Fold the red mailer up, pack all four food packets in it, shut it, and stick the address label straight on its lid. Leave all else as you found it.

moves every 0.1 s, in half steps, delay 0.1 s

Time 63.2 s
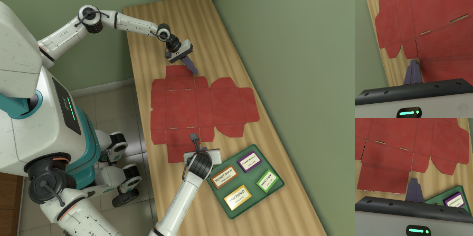C565 R522704306517589543598479504000e468641214 L518703410558578476419559497000e406630425

R481504497 L480502499
R477504497497498501500 L471502498500498500500
R474504498497496501500 L461502497500496500500e475466518
R471504498499494502500 L450502496499494502500e468456517
R470504498501492503500 L444504495501492503500e463460519
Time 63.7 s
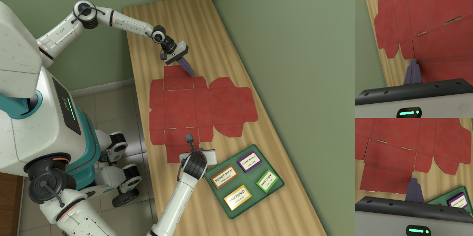C565 R517704305517589543597478506000e466640212 L511703410559578478420560495000e400622429

R468504497499492502500 L442506494501492503500e459470521
R467504498499492502500 L441506492498494504500e461470518
R467504498499490502500 L441506492498494504500e463470514
R468504497499490502500 L438508492501492503500e465470511
R468504497499492502500 L438508492500492504500e467468507
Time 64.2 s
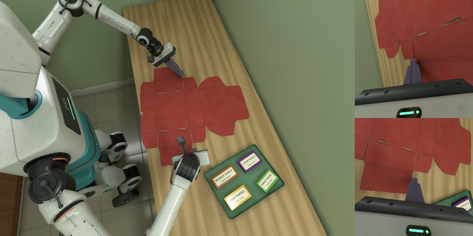C565 R510704305514589544597479513000e464640209 L496703408561577482421560489000e389613434

R467504498501492503500 L439508491500492504500e470470505
R471504498501492503500 L447508493500494504500e472480506
R476502499499494502500 L458506494498496504500e475494509
R489484499 L478488500e472504515
R503460499499498502540 L494466503499496502540e471510516
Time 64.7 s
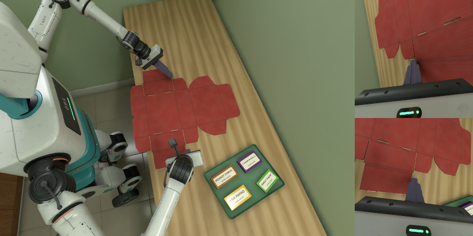C565 R503704304510589545596479519000e461639207 L483703407561578485421559485000e381609436

R511430497503494506540 L497444501483486498540e449522527
R509410496509486514540 L485434499463470494540e425544539
R515400497511480517540 L475432500448462491540e411554539
R526400498512478520540 L470434502446462492540e413548528
R541408499512480520529 L461444497444466495527e415540519
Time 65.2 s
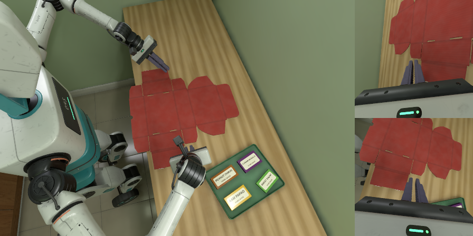C565 R506682303496586551595487529032e465636210 L479687407568570479431553451027e362619445

R554414501510480519500 L450456492441470496500e410534511
R557420503511480517500 L444474491443472497500
R555426502509482516500 L439492491445476501500
R543446500507488513500 L437502487444478502500
R520476501 L434504488439480504500
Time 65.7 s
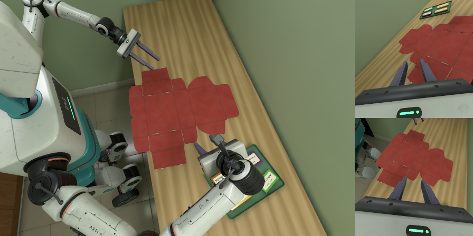C565 R520659303472577557589499545050e478631230 L464679405577554466450517415044e338630446

L431508489438482506500
L432508491437484508500
L433508494435486511500
L432508491434490513500
L429508485435492516500
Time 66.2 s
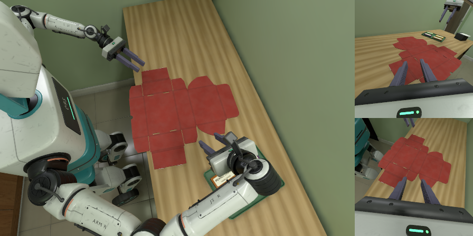C565 R521658303470577557589500546050e478630231 L445681403580536452466461414044e317638439

L427506480435494516500e446518465
L431514477436498518500e461512475
L441528480437502521500e488496493
L457546484438504524500e526488518
L476560485438506524500
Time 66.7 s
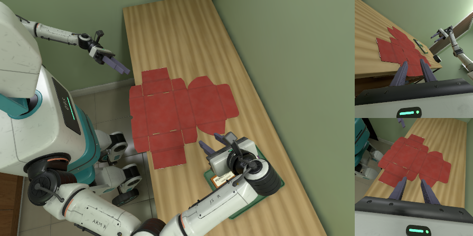C565 R521658303471577557589500546050e478630231 L427686398577517439480415452044e311639435

L491570486439510526500
Re501500498 L502572488442512528500e601530544
L504560488457510522500
L502544492478504511500
L501524498
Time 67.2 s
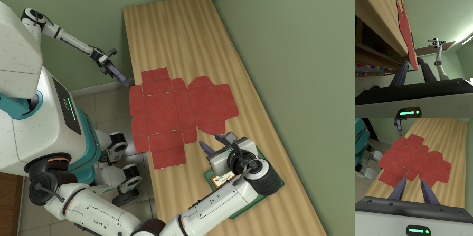C565 R521658303471577557589500546050e478630231 L426703395570500428499400500044e332645444

hold
hold
hold
L512500468
L526500437500502500500
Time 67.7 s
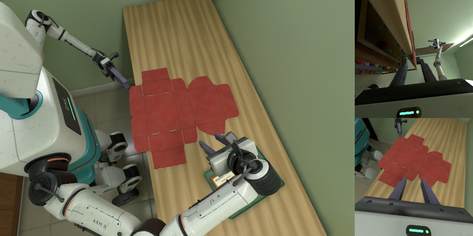C565 R521658303471577557589500546050e478630231 L426705395570500429500400500044e334646444

L533500425
L535500426
L533502425501502503500
L532500426501502503460
L528500434500502500460
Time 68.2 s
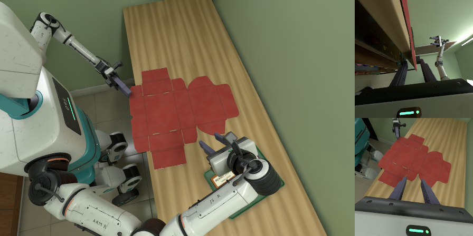C565 R521658303471577557589500546050e478630231 L435705374569500427500400500044e342651445

R500500500501500503506 L524500447500500500460e534516500
R494506506500508518500 L513500471e521508500
R491514513500516534500 L505500491500500500473
R488518519501520541500
R488516519500520543500
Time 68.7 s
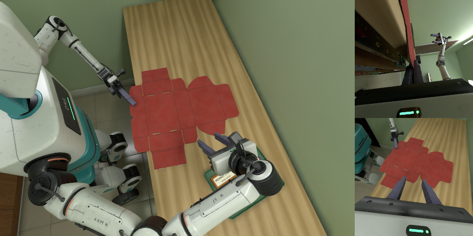C565 R520660305463571560591515539056e480632234 L439705365568500427500400500003e347654445

R489516517500520543500
R489516517500520543500
R489516517500520543500
R491516518500520543500 L500494500
R493518517500520543500 L500464500
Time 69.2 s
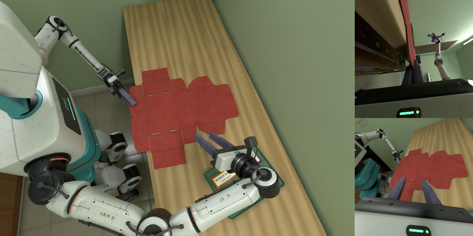C565 R516665310449552568583552522056e481639238 L439705365568500427500400500003e347654445

R494520515501520541500 L500428500
R494520515501520541500 L502416505502500496500
R497520514500520543500 L502422513501502494500
R500522513500520543500 L503436520500504491500
R500522513500518543500 L506450523499504488500
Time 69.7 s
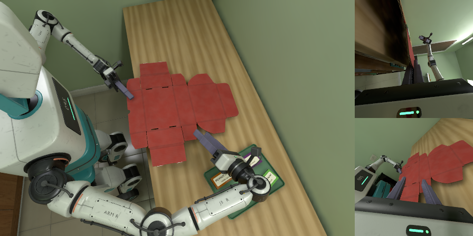C565 R515670314446530578558581509056e480648237 L439687367568500426499400499003e338645445

R501522512499520540500 L507466526499502488500
R502522513499520540500 L506480528499502488500
R502522513500520543500 L506490528502504488500
R502524513500520543500 L507500526501504489500
R503524511500520543500 L503502515499502493500
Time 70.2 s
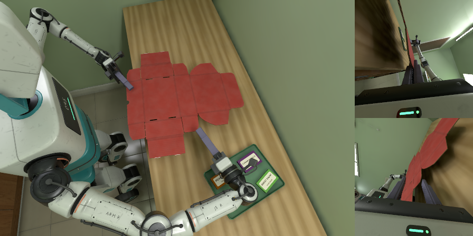C565 R516676317453510588523597501056e477656234 L441681374564495424489401498003e338644446

R503520511500518538500
R501512507501512523500
R501504503
R501500498499500502500
R500500500
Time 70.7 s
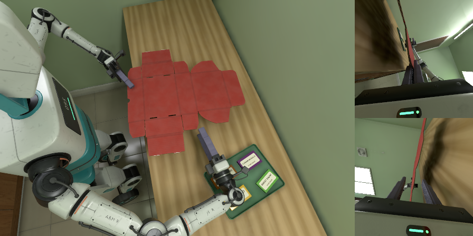C565 R516680319462500593500600501056e474660231 L441681375564493424488401498003e339644446

hold
hold
hold
R486500535 L502500501500500496500
R469500572 L502500501501500494500
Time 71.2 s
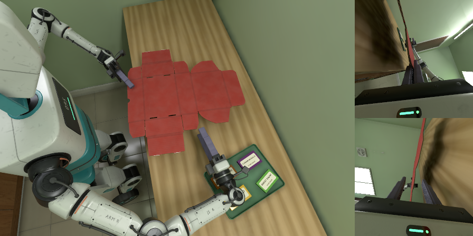C565 R515680322462500592500600500056e474660231 L441681375564493424487401498003e339644446

R462500589
R463500587e504502514 L500500500
R464500585
R468500578501502498460
R479500548501502498460
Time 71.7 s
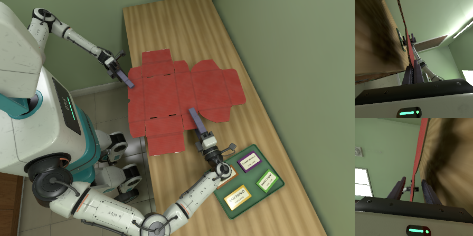C565 R506680345462500592500600500056e476662236 L442682375564492424485401498003e339644446

R493500514500500500460
R500500500500500500460
R502500501500500500474
hold
hold
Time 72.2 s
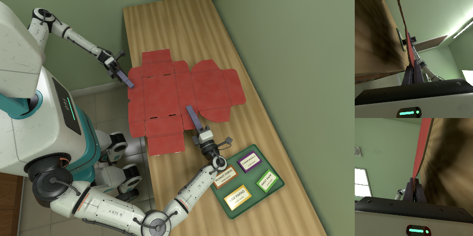C565 R505680347462500592500600500003e476662236 L442682375564492424485401498003e339644446

hold
R501500498499500497500 L500498500499500502500
R504504502501498489500 L501496498495498522500e487482500
R506508506503496481500 L500492496492496545500
R507506508503494477500 L502490496491494556500
R506508510503494477500 L504492497490494558500
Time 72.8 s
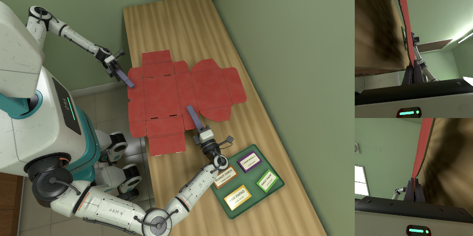C565 R506681348460502592509600502002e477662240 L442680374566504425508400501003e334639445

R507508508503494477500 L508494497490494558500
R507508508504496475500 L513494498489496560500
R505508507504496475500 L516496499488496561500
R505508507506494476500 L516498499486494561500e542450506
R504510509504494475500 L519498499486494561500e554454506
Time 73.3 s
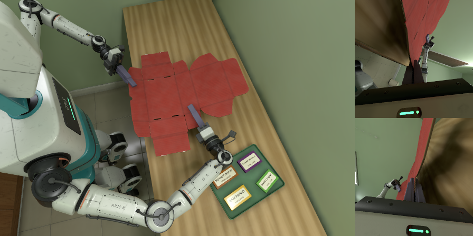C565 R507683350456507590529595506002e479662246 L445678374560532427557419511003e338629446

R504510509504494475500 L521500500484494560500e562460503
R503510508506494476500 L522502500484494560500e567468501
R503510508506494476500 L522504500484494560500e568478500
R503508508506494476500 L524506501483494559500e573488498
R503508508506494476500 L524510501484494557500e578490494
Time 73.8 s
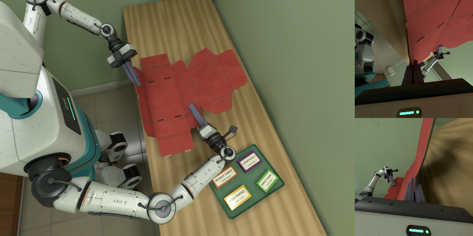C565 R508685353454513588548586513002e480662251 L450679374541551424590462523003e356622446

R503508508506494476500 L526512502482492556500
R501510507506494476500 L526512502482492556500
R503510508508494477500 L528516503482492556500
R503510508508494477500 L525520504482492556500
R501510507508494477500 L525520504480492555500
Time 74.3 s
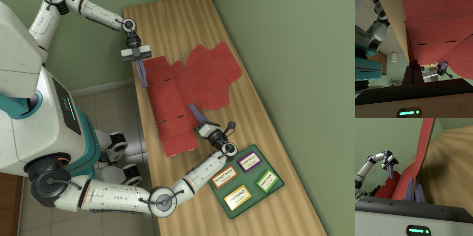C565 R509688355452517586564574521002e480662255 L457683375516554418594517530003e379620441

R501510507508494477500 L524524506480492555500e577542475
R501510507508494477500 L524528506480492555500
R501512507509494475500 L521528507480492551500
R500510504510494473500 L512520502489492526500
R500508504513494471500 L501512498500492496500
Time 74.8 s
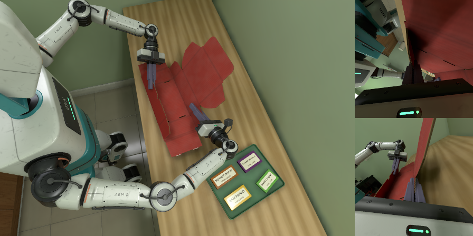C565 R509691356452521585577557530002e481662258 L463689377497542409572564527003e396631433

R497508505514494469500 L491504495512492468500
R497510505514496469500 L485500494522494450500
R496512503514496469500 L482500491524494442500
R496512503514494469500 L481504490525494441500
R498512504514494469500 L481506490526494442500
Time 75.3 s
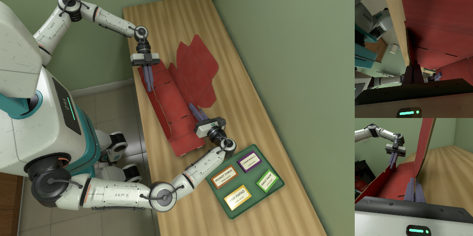C565 R509693358453525585587530539002e480664257 L460691374520553418587528539003e376625443

R498512504516494470500 L479508489527494440500
R497510501516494470500 L480510487529494441500
R499508502515496472500 L481508488526496446523
R499504502509498482500 L489504494518498466500
hold
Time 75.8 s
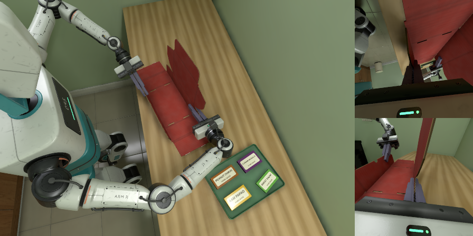C565 R508696359456526586589501546002e479666256 L454693371552553433585471544003e357627447

hold
L496496503
L481474515
L465450527e435496499
L459440535498500499500e418508497
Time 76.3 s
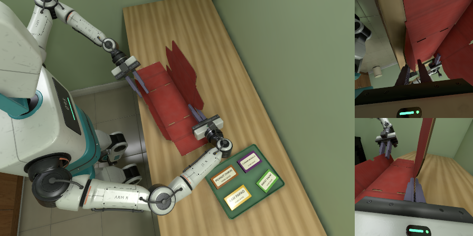C565 R508696359456526586589500546002e479666256 L452690373553552433585469543026e350627447

L456444536499500502474e422514493
L446470535504492518500e421516490
L432500534509482534500e432516487
L434522535513478541500e451516490
L445538536513476541500
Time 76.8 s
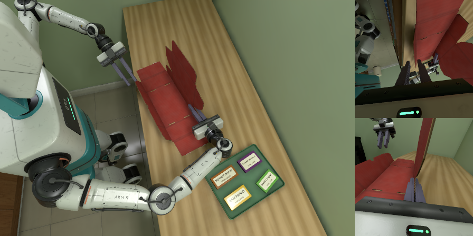C565 R508696359456526586589500546002e479666256 L437682383550563441584480550013e330631444

L472558531512476542500
L500566525511478540500
L509546514507488526500
L503516504
hold
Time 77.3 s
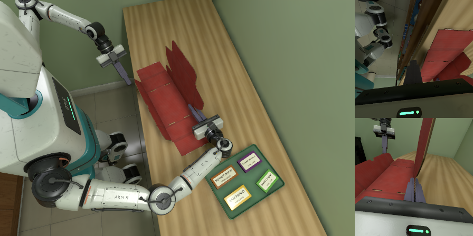C565 R508696359456526586589501546002e479666256 L433694389537581454577500563000e338628445

hold
hold
hold
L519514499
L538526497
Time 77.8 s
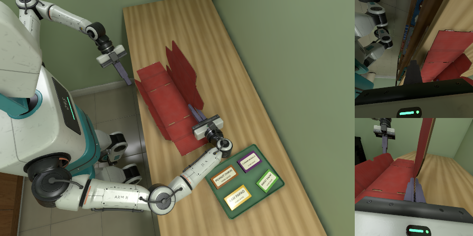C565 R508696359456526586589500546002e479666256 L434695389537581454577500563000e340627446

L545532497
L543528500e555486502
L538516513
L535502528
L541502529
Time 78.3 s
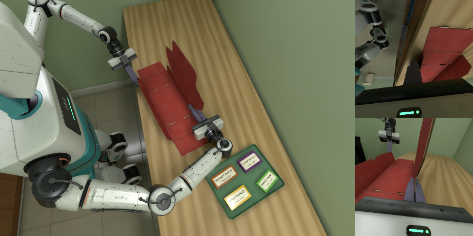C565 R508696358456526586589500545002e479666255 L445700391537581454578500563000e352625446

L550500522
L560498507502504501500
L559494491503510499500
L552496478501520498500
L543500466501526498500
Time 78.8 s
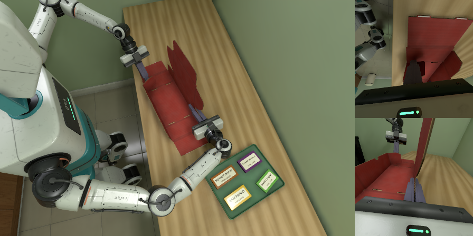C565 R508696358456526586589500545002e479666255 L459699391533581452583500556000e368624445

L531502455500530500500
L518502449500530500500
L506504446498528499500
L494506447498526499500
L485508456501516498500
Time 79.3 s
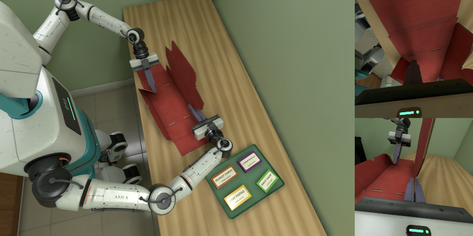C565 R508696358455526586589500546002e479666256 L463701378518581444595501531000e382626440

L480504465
L483502480
L496500498
L532496526497496501500
L562492553497492501500
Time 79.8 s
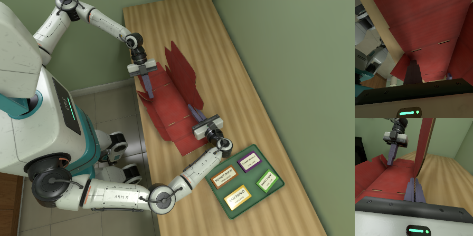C565 R508696358455526586589500546002e479666256 L463701375518581444595500530000e383626440

L567490574500490500500
L551490583500490500500
L518492591498490499500
L485498596498490499500
L467498598499490497500e448500522
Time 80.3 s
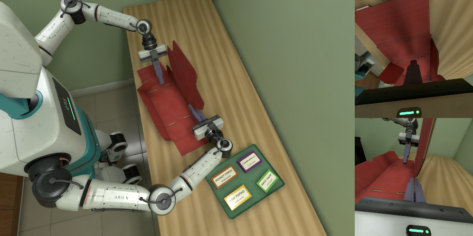C565 R508696358456526586589500545002e479666255 L471699398523580445592500539000e382630441

L467500596501492498500
L497504591500492500500
L536508582499490502500
L569510557500490500500
L587510523500490500500
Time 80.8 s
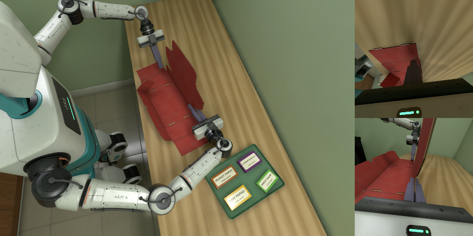C565 R508696359456526586589500546002e479666256 L475700421528579446589500546000e384632440

L578510473500490500500
L557508435501492498500
L511504445501494498500
L470500471501498498500
L453500482506498489500
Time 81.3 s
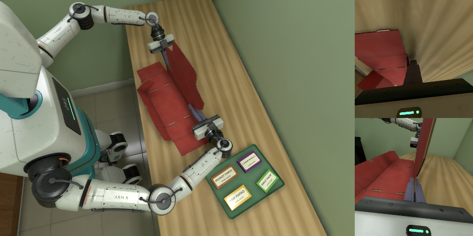C565 R508696358456526586589500546002e479666256 L484701411532579448586500551000e389633438

L455500474509500482500
L462500460513500475500
L473500448517500473500
L487502439520500475500e470464505
L504500437525500479500e507448490
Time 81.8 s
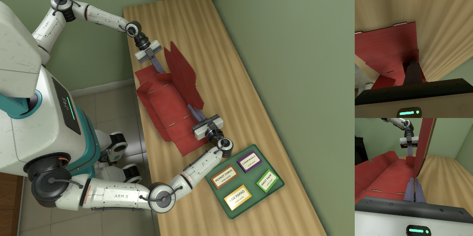C565 R508696358454526585588500547002e479666257 L476701401550577460582473551000e372627444

L516500443525498482500e530448482
L524500454525496484500e541458479
L535498464519494490500e548478478
L545498474514494499500e554504479
L549500485510494503500e550520483
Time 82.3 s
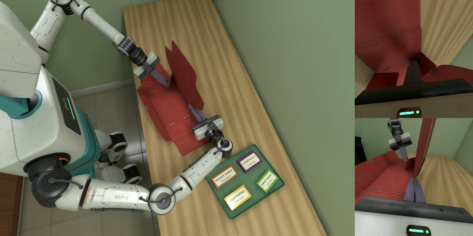C565 R508696358456526586589500546002e479666256 L483701389560577478576455546000e383619438

L541500495507496504500e539520487
L529500502e523508490
L514500503
hold
hold
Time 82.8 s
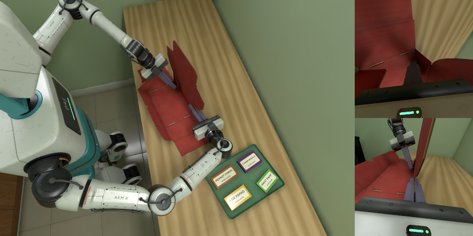C565 R509696358457526586589500545002e479666255 L489701388558579481576455546000e389621436

L502498501503500499540
L499486502516510499540
L495472502532522499540
L493466501541526499540
L496462503542526497532
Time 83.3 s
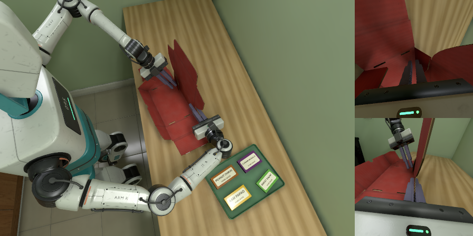C565 R510694359458524588590500543003e479666255 L487698388556582490581448527033e391615433

L499458502542526497500
L497456501542528497500e510450473
L496458503543528496500e506450472
L495460502543528496500e505456473
L492464503542526497500e504462475
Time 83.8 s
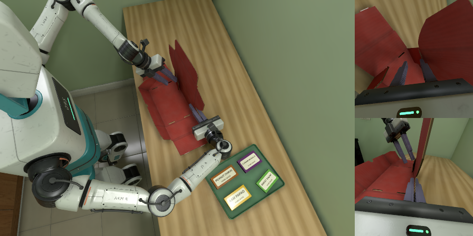C565 R508696359456525586589500545003e479666255 L486688388557582508582445484043e393603426

L485470503541526499500e501462476
L480476503541526499500e500464475
L476478503541526499500e497466476
L473484504540526501500e497476485
L470488505540526501500e497494496
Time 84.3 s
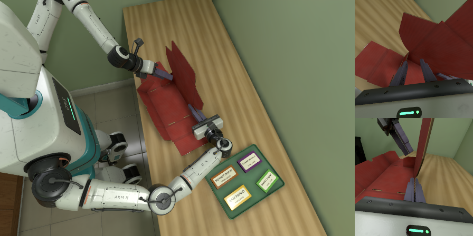C565 R508696359456526586589500546002e479666256 L480681389562575524573458446044e393594421

L468494506540526501500e499496497
L468496506541526499500
L468498506541526499500
L468500506540524501500e507496490
L468500506540524501500e508506497
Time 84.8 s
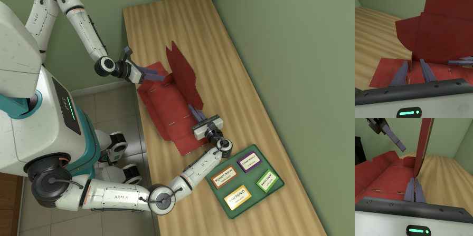C565 R508696359456526586589500546002e479666256 L471680391569563535555484418044e393593419

L469500504538524500500
L480500503525514500500
L495500502509504500500
hold
hold
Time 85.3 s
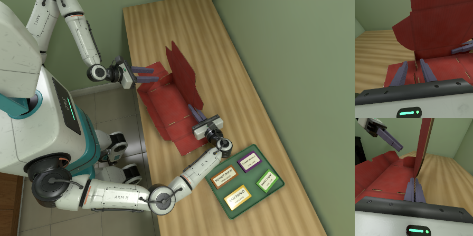C565 R508696359456526586589500546002e479666256 L467680391574556538545500411044e395593418

L501526503503496495496
L502552505506492489500
L503564504507490488500e573564477
L503562504506492489488e561572483
L504564500504496493500
